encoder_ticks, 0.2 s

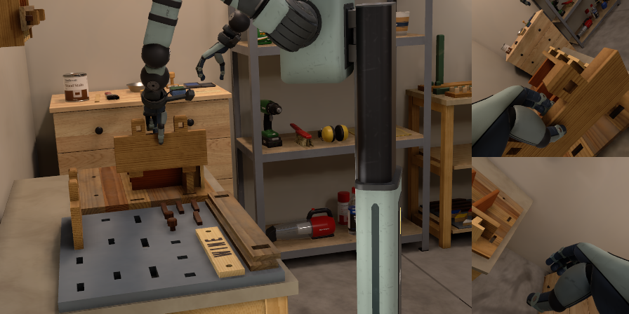R joints 149 77 34 118 53 6 -64, 468 -352 274, 1 0 -100, 98 18 1, 50, tips 13 8 105, 18 71 106, 3 71 105, -10 72 102. L joints 131 16 -8 119 -32 -1 -74, 436 177 177, 0 0 -100, -51 86 0, 14, tips 12 -25 104, 20 -52 105, 5 -52 105, -8 -36 47. Torso joints 829. Base. Camera -289 1819 540, 29 -93 -23, -96 -29 -5
3741,2926,2430,3392,2647,2120,1325,50,13,8,105,18,71,106,3,71,105,-10,72,102,3535,2235,1954,3399,1684,2038,1201,14,12,-25,104,20,-52,105,5,-52,105,-8,-36,47,829,0,0,2048

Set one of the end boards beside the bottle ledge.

3743,2929,2430,3393,2649,2120,1324,50,13,8,105,18,71,106,3,70,105,-10,72,102,3454,2245,1969,3364,1674,2074,1174,0,14,-43,98,19,-43,102,5,-44,102,-8,-35,48,830,0,0,2048
